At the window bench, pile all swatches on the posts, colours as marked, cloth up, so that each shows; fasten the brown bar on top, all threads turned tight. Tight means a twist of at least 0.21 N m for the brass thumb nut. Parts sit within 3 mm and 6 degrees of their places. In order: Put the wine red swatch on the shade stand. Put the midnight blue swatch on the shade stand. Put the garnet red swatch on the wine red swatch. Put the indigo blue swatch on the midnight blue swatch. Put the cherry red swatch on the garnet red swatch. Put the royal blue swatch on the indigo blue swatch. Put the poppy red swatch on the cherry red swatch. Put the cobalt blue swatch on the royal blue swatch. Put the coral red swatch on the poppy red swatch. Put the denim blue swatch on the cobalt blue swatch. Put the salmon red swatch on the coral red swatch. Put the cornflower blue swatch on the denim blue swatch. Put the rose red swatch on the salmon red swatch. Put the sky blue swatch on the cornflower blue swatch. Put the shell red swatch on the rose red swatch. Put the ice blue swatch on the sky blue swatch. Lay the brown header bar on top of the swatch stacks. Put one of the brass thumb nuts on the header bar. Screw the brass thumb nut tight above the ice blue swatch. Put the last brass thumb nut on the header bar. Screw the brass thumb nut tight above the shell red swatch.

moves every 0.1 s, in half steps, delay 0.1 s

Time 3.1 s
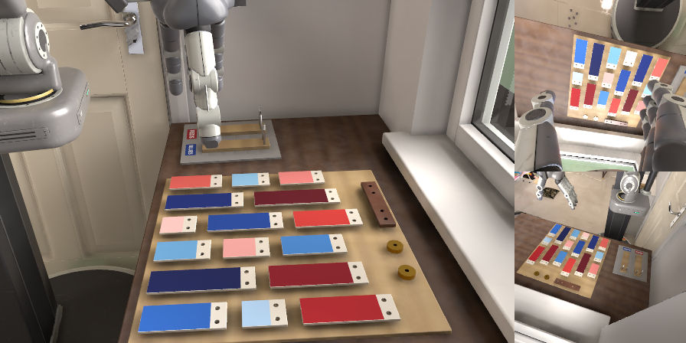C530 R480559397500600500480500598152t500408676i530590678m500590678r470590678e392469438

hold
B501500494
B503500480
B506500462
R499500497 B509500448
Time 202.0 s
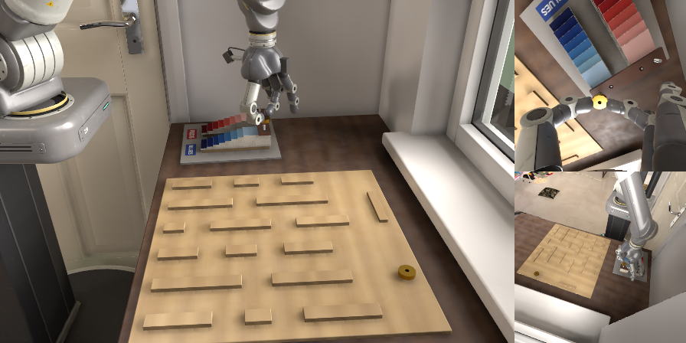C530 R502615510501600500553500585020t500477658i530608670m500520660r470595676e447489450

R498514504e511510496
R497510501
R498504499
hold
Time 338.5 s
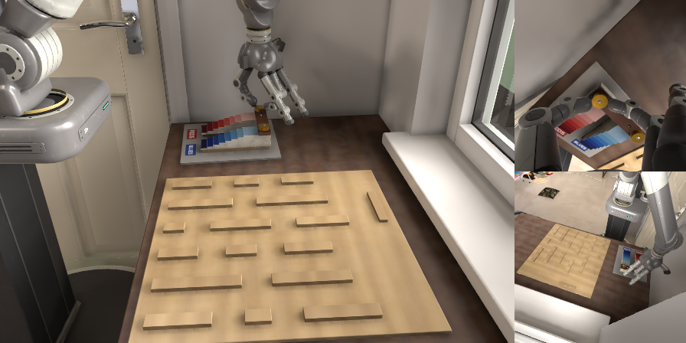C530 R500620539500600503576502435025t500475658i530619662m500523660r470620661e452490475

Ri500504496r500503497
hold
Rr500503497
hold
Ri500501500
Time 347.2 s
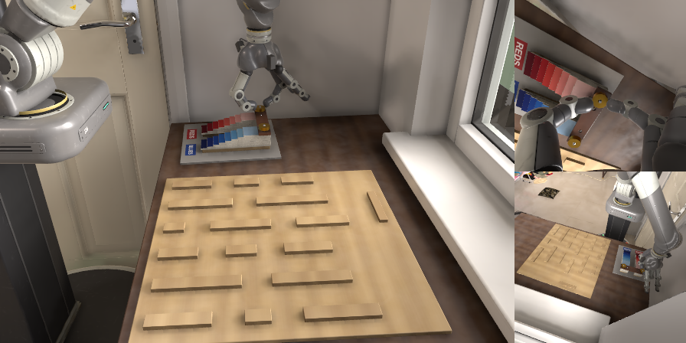C530 R500620539500600503587499550020t500477658i530624657m500520661r470623659e457496466

R500502500500510500500t500507495i500494505m500485492r500498502
R500502500499546502500t500513492i500493506m500477486r500494505
R500500500499586502500t500515492i500492506m500476485r500491507e488488519
R500500500499602502500t500516491i500492506m500474484r500491507
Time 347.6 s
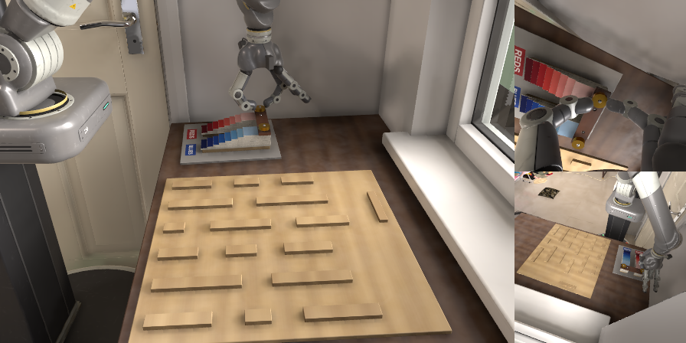C530 R500620539500600503593499536020t500477658i530620661m500520661r470620661e457495467

R499500497501604503500i500492506r500494504
R499500497501606503500t500517491i500492505r500498502
R498500499499602502500i500492505r500499500e484484523
R500500500499570502500t500517490i500492505m500475485
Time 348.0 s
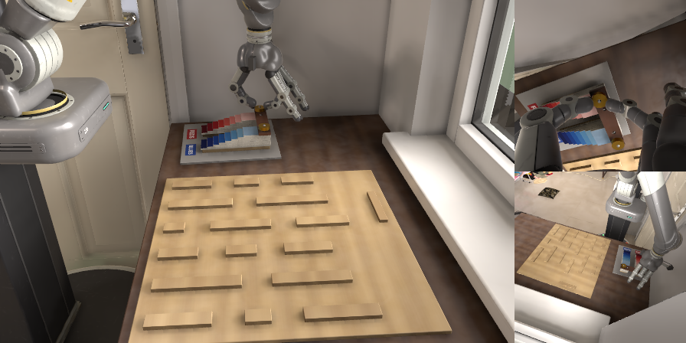C530 R500620538500600503591502459019t500477659i530610668m500519661r470607671e453491473

R498500499500528500500i500492505r500498501
Ri500492504r500494504
hold
Rt500515491m500478487r500496502
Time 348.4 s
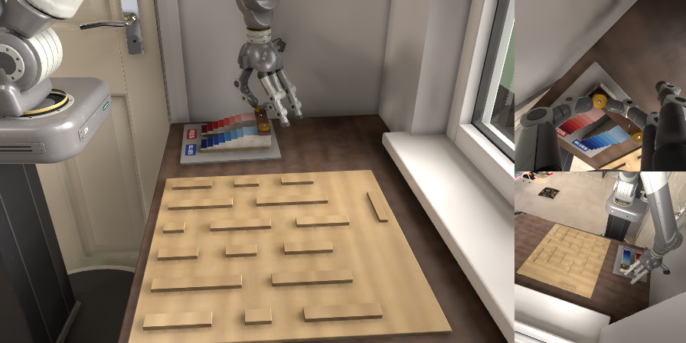C530 R500620538500600503574502433019t500477659i530602673m500519661r470607671e452490475

Rt500506497i500502499m500490496r500501499
Rt500499500i500503499m500501500r500504497
R500500500500500500500t500498500i500503499m500502500
R500500500500496500500t500496500m500504500
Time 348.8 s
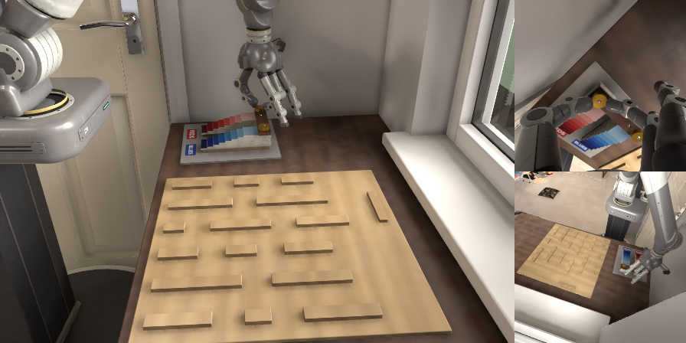C530 R500620538500600503575502433020t500476659i530600674m500519661r470604672e452490475

R500500500500462500500i500502499m500505500r500503499
R500500500501420498500t500498500i500512492m500503500r500510493
R502500501501400498500t500500499i500516490m500501499r500513491
R500500500499396497500t500501499i500516489r500506495e521518472
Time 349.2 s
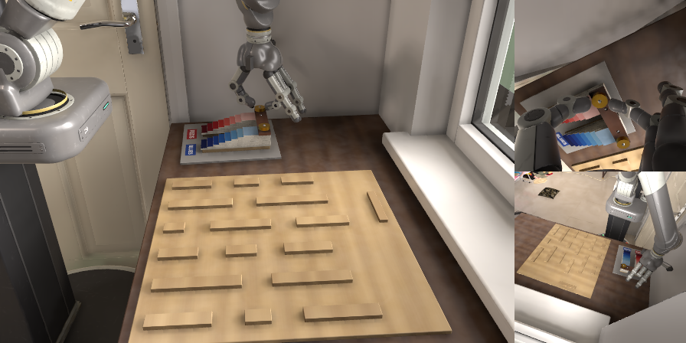C530 R500620539500600503595501469027t500473659i530608670m500524661r470612668e453491473

R500500500499396497500i500512491r500506495
R500500500501398498500t500501500r500505496
R500500500501424498500i500505496r500507495
R500500500500468500500i500503497
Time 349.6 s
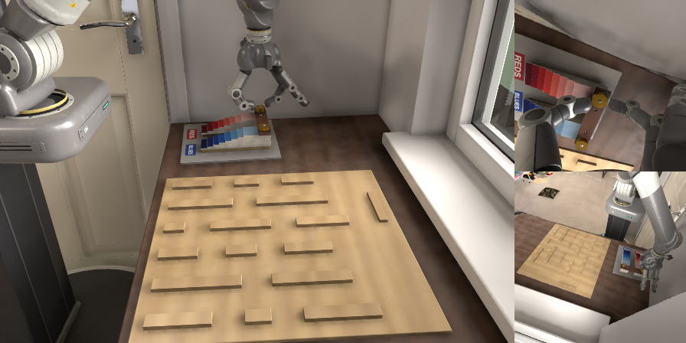C530 R500620539500600503590499544026t500474658i530622660m500523660r470616665e457495467

R500500500500494500500r500506495
Ri500503497r500506495
Rt500501500m500499500
Rt500505500m500495500
hold
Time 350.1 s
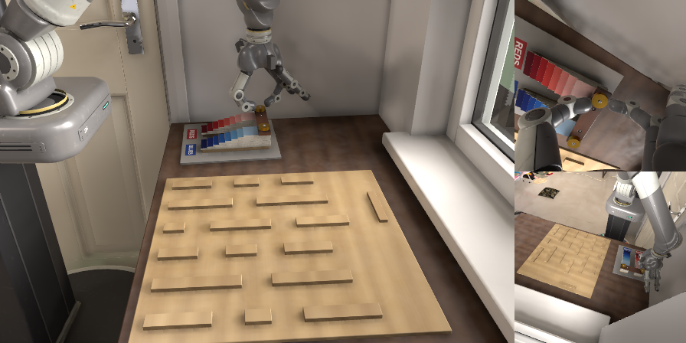C530 R500620539500600503586499550025t500475658i530621660m500523660r470624658e458496466

R500498500500502500500t500504500m500495500
Rt500500499i500503497m500499499
R500500500500502500500t500505496i500501499m500490494r500498501
Rt500511493i500498502m500481489r500495504
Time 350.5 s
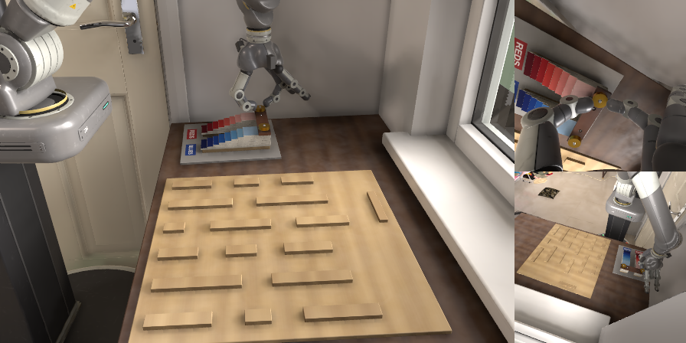C530 R500619539500600503587499550020t500477659i530621660m500520661r470624658e457495466

R500500500499530502500t500515491i500494505m500476485r500492507
R500500500499572502500i500492506m500476486r500493505e491492513
R500500500499598502500t500516491i500492506m500475485r500494504
R499500497501604503500i500494504r500495504
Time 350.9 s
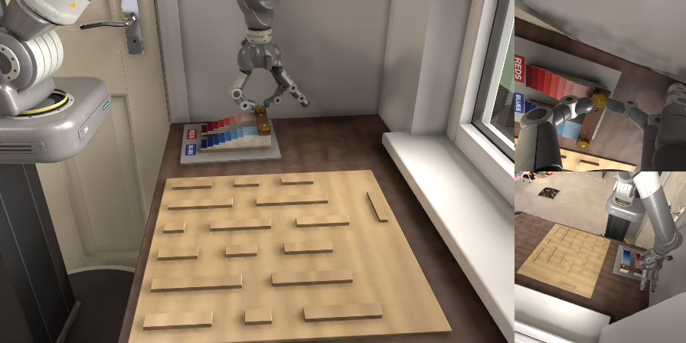C530 R500620539500600503597500525019t500477658i530615665m500519660r470614666e457495468

R499500497501606503500i500494504r500492505
R498500499499606502500e484484523
R499498502499584502500i500495503m500476486
R498500499500544500500r500496502
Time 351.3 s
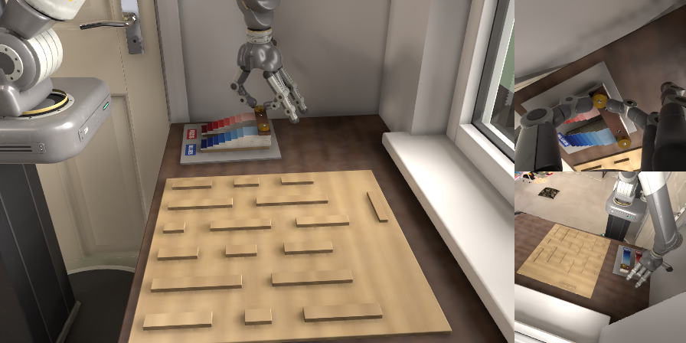C530 R500620539500600503586502449019t500477659i530608670m500519660r470605672e453491473

Ri500497502r500496502
R500500500500502500500i500497502r500496502
Rr500496502
Ri500499500r500496502
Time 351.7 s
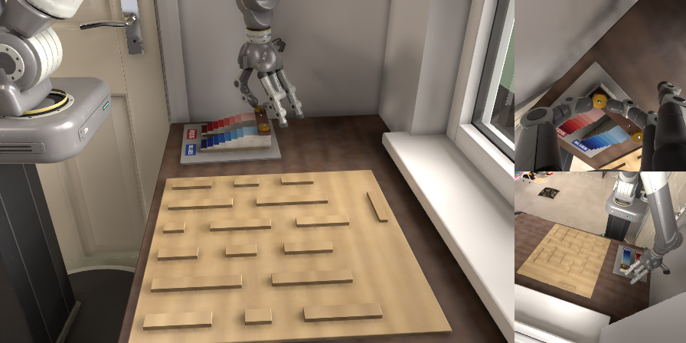C530 R500620538500600503575502433019t500477659i530604672m500519661r470601674e452490475

Rt500509495i500501499m500486493r500499500
Rt500501500m500498500r500502499
Rt500499500i500501500m500501500
R498500499500500500500t500497500m500503500
R500500500500478500500t500496500m500504500
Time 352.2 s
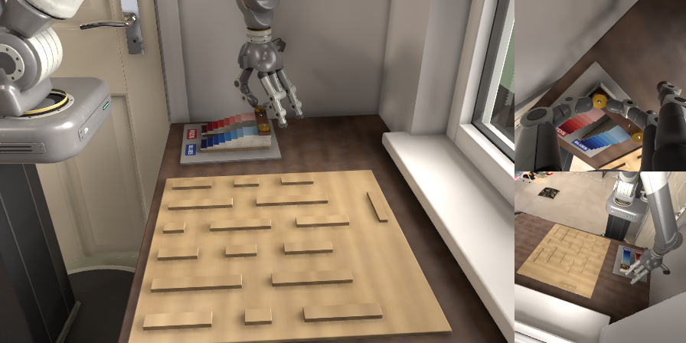C530 R500620538500600503575502433020t500476659i530604672m500519661r470600674e452490475

R500500500501436498500t500497500i500504497r500506497
R500500500501406498500t500499499i500508494r500515491
R500500500501396498500t500501499i500510493r500515490e519518471
R500500500499396497500i500513490m500500499r500511492
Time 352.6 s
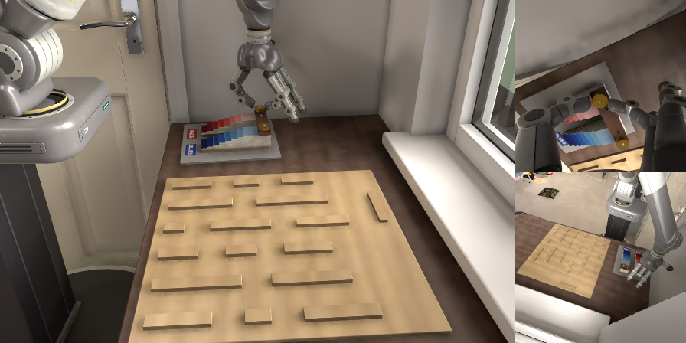C530 R500620539500600503595501470026t500473659i530607671m500523661r470608670e454492472

R500500500499398497500i500513490r500505496
R499500502501410498500i500510492r500506495e516518477
R502500501501448498500
R501500498i500502498r500505496
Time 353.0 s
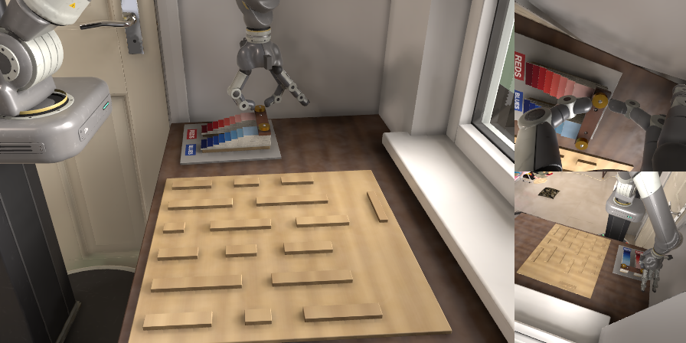C530 R500619539500600503590499544025t500474658i530622659m500523660r470617664e457495467

Rr500505496
Rr500505496
Rt500505500m500495500r500505496
hold
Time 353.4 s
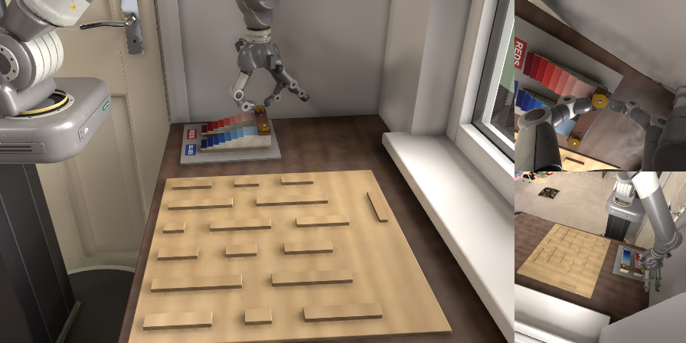C530 R500620539500600503586499550025t500474658i530624657m500523660r470621660e458496466

Rt500505500m500495500
R500500500500502500500t500500499m500499499
Rt500506496i500496503m500489494r500497502
Rt500511493i500493506m500481489r500493506
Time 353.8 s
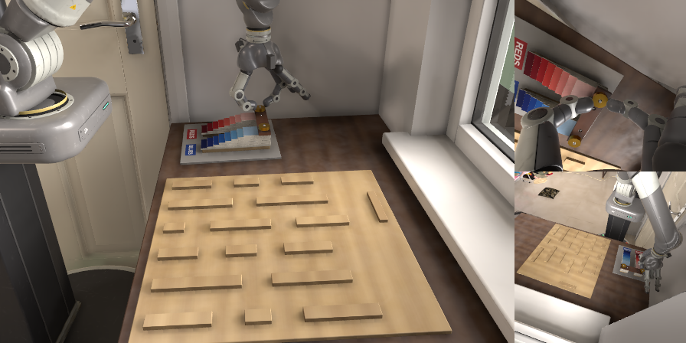C530 R500619539500600503587499549020t500477659i530624657m500520661r470624657e457496466

R500500500499514502500t500515492i500492506m500476486r500493506
R500500500499556502500i500492506r500492506
R500500500499592502500t500516491i500492506m500475485r500492506e487486518
R498500499501604503500i500492505m500475486r500492506
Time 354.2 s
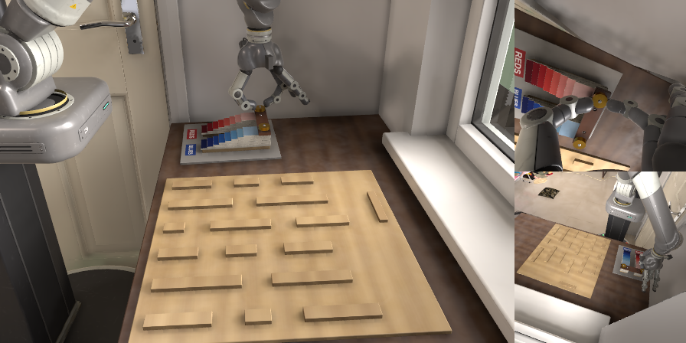C530 R500620539499600502591500541020t500477658i530617663m500520660r470618663e457495468

R499500497501604503500i500492505r500492505
R499500497499606502500i500492505r500492505
R500500500499598502500i500492505m500475485r500493504e484484523
R500500500500562500500i500492504r500493504
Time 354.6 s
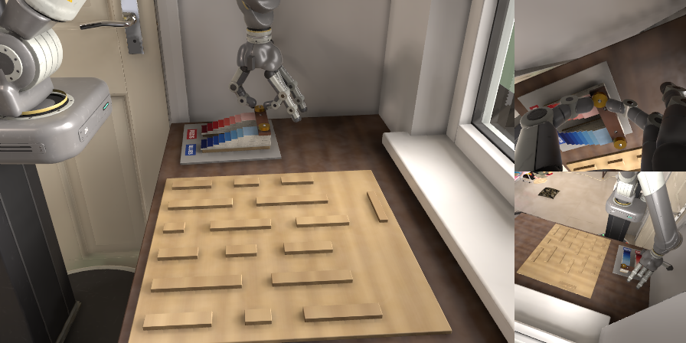C530 R500619538500600503590502456019t500477659i530606670m500520660r470606671e453491473

Ri500492504
hold
Ri500496502r500497501
Rt500512493i500498501m500481489r500498501
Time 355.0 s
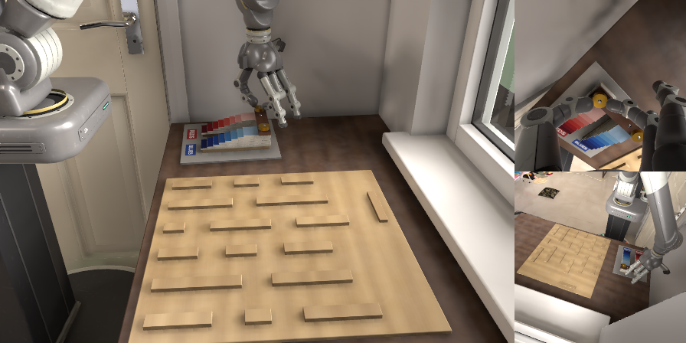C530 R500619538500600503575502433019t500477659i530597675m500520661r470600674e452490475

Rt500504498i500501500m500493497r500501500
Rt500499500i500502499m500501500r500502499
R500500500500500500500t500498500m500502500
R500500500500492500500t500496500m500504500
R500500500500454500500t500497500i500505497r500505497
R500500500501414498500i500515491r500515491
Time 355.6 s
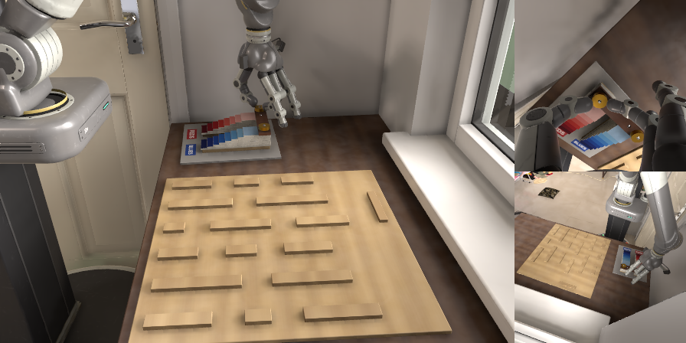C530 R500619538500600503576502436023t500475659i530597675m500521661r470600674e452490475

R500500500501398498500t500500499i500520488r500516490e519518471
R500500500499396497500i500518488r500515489
R500500500499396497500i500512492r500511491
R500500500501400498500t500501500i500507494m500500499e519520476
